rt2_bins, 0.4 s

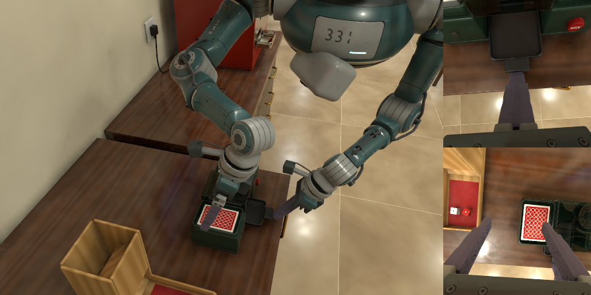R 369 -203 176, 0 -33 -94, -100 0 0, 80. L 230 -67 28, 0 -50 -87, -100 -1 0, 0. Camera 788 -61 733, -73 -21 -66, -27 96 0

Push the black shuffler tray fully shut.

0 128 128 128 128 128 128 0 128 111 127 128 128 128 254
